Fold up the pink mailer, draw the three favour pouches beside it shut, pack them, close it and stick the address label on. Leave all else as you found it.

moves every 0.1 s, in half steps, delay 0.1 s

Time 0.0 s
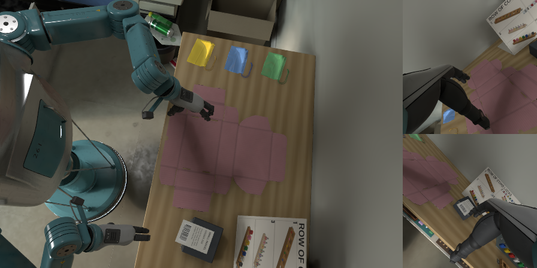C572 R463726247500600500600500494096t515488623i521606624m504606625e408727206 L507707333500600500400500506096t515512623i521394624m504394625e456684398

hold
R527510499e508486491 L506520511
R568524501500500503500e523468480 L512552529500500503500
R597532499501500504500e536466491 L519574541501500504500
R607534499501502504500e543480513 L521580544501502504500
R607536499501502504500 L518580544499502506500
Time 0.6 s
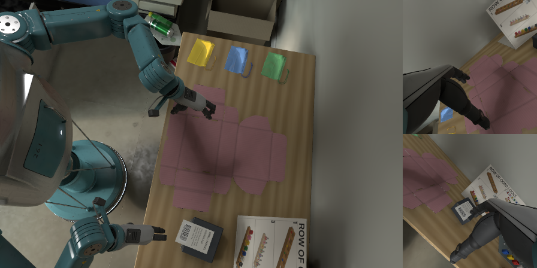C572 R478731247497600500600503494096t515488623i521606624m504606625e412723204 L509718339498600500400498506096t515512623i521394624m504394625e454689402

R607536499 L518580544499500506500
R607536499501500502500 L520580543501500504500
R607534499501500502500 L520578543501500504500
R580526499500500503500 L514558532
R538512501500500500500 L507528515
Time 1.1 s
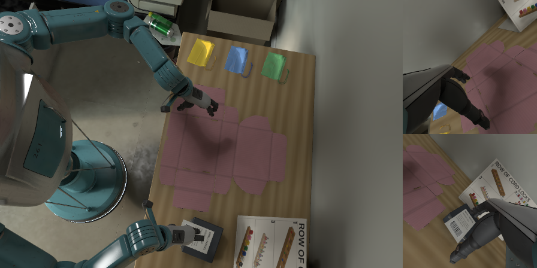C572 R505740247492600501599508493096t515488623i521606624m504606625e425720213 L514739350493600501400493506096t515512623i521394624m504394625e448698409

hold
hold
hold
B500501500
B503509498
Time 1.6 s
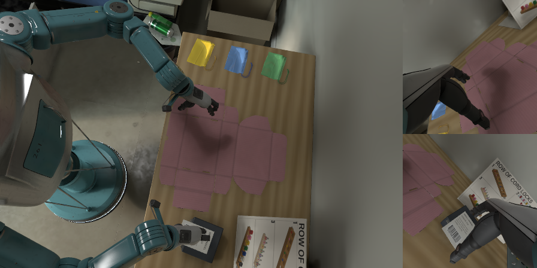C572 R507741247493600501600507493096t515488623i521606624m504606625e428719216 L514741351493600500400493506096t515512623i521394624m504394625e447699410

B508521494
R504500505 B514535490
B518545487
B520552485
B520554485
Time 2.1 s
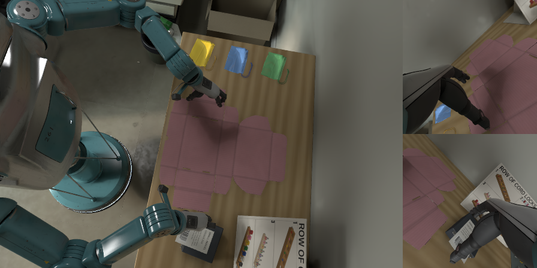C572 R512741258493600501599507490096t515488623i521606624m504606625e431719227 L523741362493600501401493510096t515512623i521394624m504394625e456699421

B519551486
B517545487
B514535490
B509522493
B503509497
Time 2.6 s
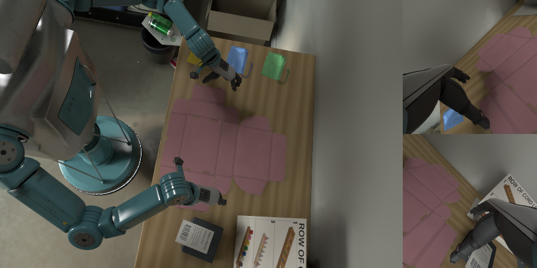C572 R521741276493600501599507485096t515488623i521606624m504606625e439719250 L536741379493600501401493514096t515512623i521394624m504394625e473699441

hold
hold
hold
hold
hold
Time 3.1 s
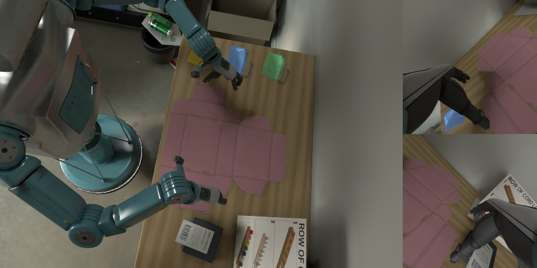C572 R521741276493600501599507485096t515488623i521606624m504606625e439719251 L536741379493600501401493515096t515512623i521394624m504394625e475699443

hold
R500502500 L500502500
R500512500e502520509 L500512500e494544489
R500526500e503542518 L502526499e490586477
R501534502e506554521 L500534500e489604468
R503524500e506544518 L500524500e489588468
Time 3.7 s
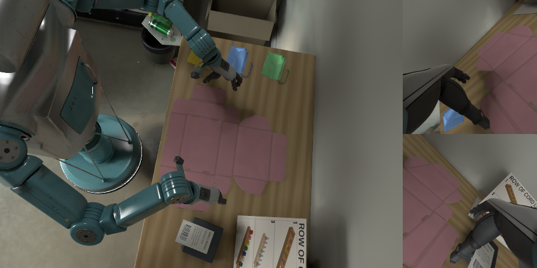C572 R521743276493600501599507485096t515488623i521606624m504606625e439724253 L536743379493600501401493515096t515512623i521394624m504394625e474708441

R500506500e504526515 L498508501e488560471
Le493526480
hold
hold
R500502500
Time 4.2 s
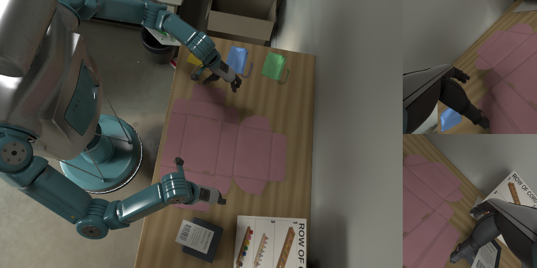C572 R521746276493600501599507485096t515488623i521606624m504606625e440730256 L536746379493600501401493515096t515512623i521394624m504394625e471721435

R500502500
R498522501 L498522501
R500550503 L500550503
R502570506 L499572506
R502574509 L500574507
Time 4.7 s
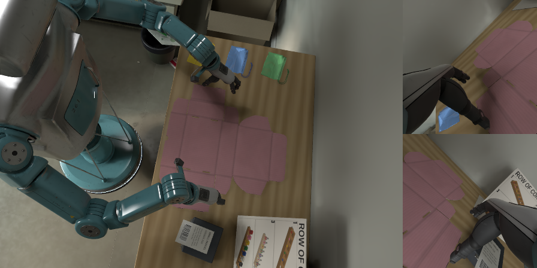C572 R521751276493600501599507485096t515488623i521606624m504606625e438731256 L536751379493600501401493515096t515512623i521394624m504394625e470723436

R500574507500498500500 L498574507
R499572506 L498572507
R500552503 L498554504
R501524502 L501524502500500500500
hold
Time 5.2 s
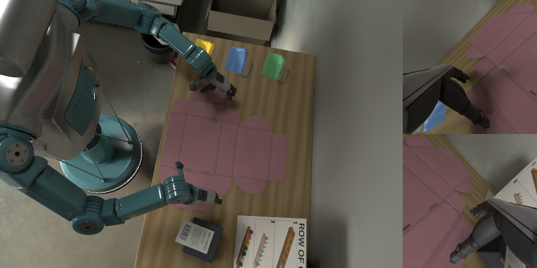C572 R521769278492600501599508486096t515488623i521606624m504606625e433737259 L536769381493600501401493515096t515512623i521394624m504394625e465729436

R500500500
hold
R500502500 L500500500
R500506500 L500506500
R500510500 L500510500
R500512500 L499512498
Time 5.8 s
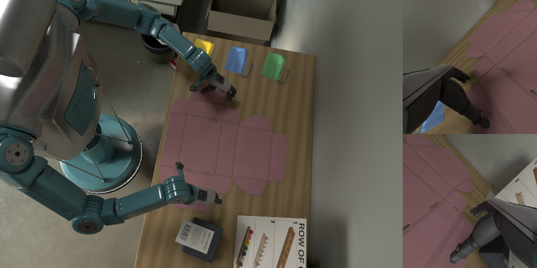C572 R521770278493600501599507486096t515488623i521606624m504606625e433737259 L536770381493600501401493515096t515512623i521394624m504394625e465729436

R500512500 L500512500
R500512500 L500512500
R500512500 L500512500
R500512500 L500512500
R500510500 L498512501
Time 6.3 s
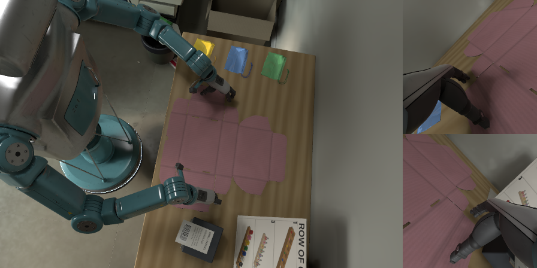C572 R521773278493600501599507486096t515488623i521606624m504606625e432738260 L536773381493600501401493515096t515512623i521394624m504394625e464730436

R500510500 L498510501
R500510500 L500510500
R500510500 L502510499
R498514501 L500514500
R500500500 L500500500
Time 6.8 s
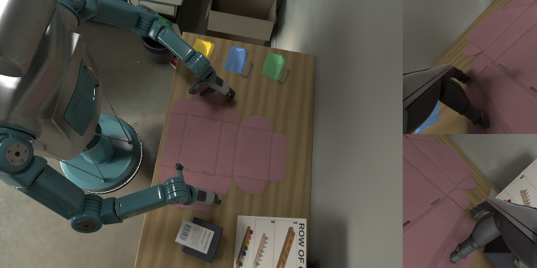C572 R521775278494600501599506486096t515488623i521606624m504606625e432739260 L536775381494600501401494515096t515512623i521394624m504395625e463731435

hold
Lm500499500
Lm500499500
hold
hold
R493500508 L492500493
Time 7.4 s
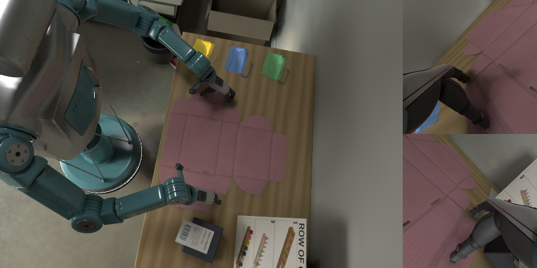C572 R521775278493600501599507486096t515488623i521606624m504607625e432739260 L536775381493600501401493515096t515512623i521394624m504394625e463731435

R488500514 L484500489
R485500519 L479500486
R485502519 L479500489501498502500
R475502517 L471502495
R464500512 L461502505m500501500
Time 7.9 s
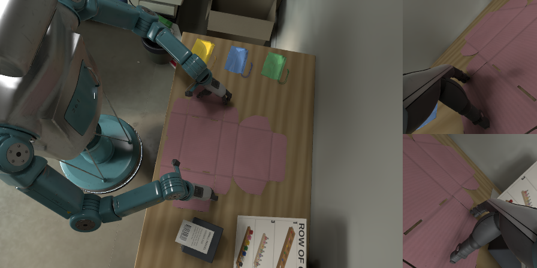C572 R518775282493600501599507486096t515488623i521606624m504607625e430740261 L532775378493600501401493514096t515512623i521394624m504393625e462732435

R454500510 L453500511
R454500510 L453500511
R456502508 L456502511
R457502510 L457502510
R456502511m500498500 L456502511
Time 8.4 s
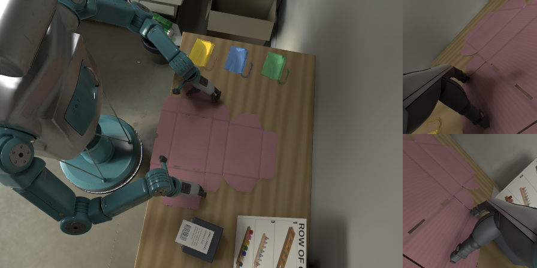C572 R507775284493600501599507486096t515488623i521606624m504607625e422743259 L520775380493600501401493514096t515512623i521394624m504393625e456735441

R456502511 L454502510
R456502511m500498501 L456502511
R454502510 L454500510m500502501
R456502508 L453500511
R457502510 L456502511e481496525
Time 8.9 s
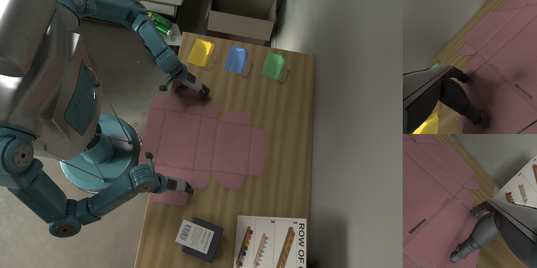C572 R495774287494600501599506486096t515488623i521606624m504608625e413745257 L508774383493600501401493514096t515512623i521394624m504393625e450736447

R466502508 L466502508
R476504505m500497500 L476502505
R488504501 L487502503
R497500500 L496500501
R505488494 L506488505
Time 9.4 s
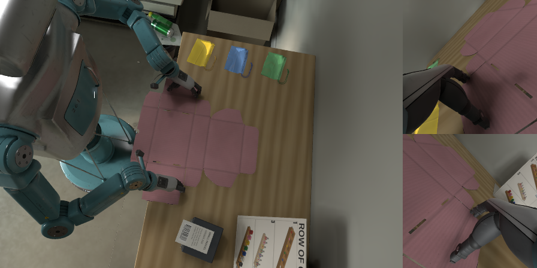C572 R488774288494600501599507486096t515488623i521606624m504607625e407746255 L502774385493600501401493514096t515512623i521394624m504393625e446736451

R509478488 L512478509
R507482490m500500501 L510480507
R505492496500498500500m500501500 Lm500499500
hold
R500500500
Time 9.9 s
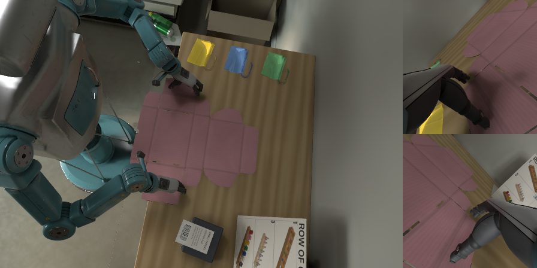C572 R490771286493600501599507487096t515488623i521606624m504605626e409745254 L503771386493600501401492514096t515512623i521394624m504394626e447734452

Rm500501500
L502500499e492512493
Le477532477
Le464546462
Le458550454
Le458548449
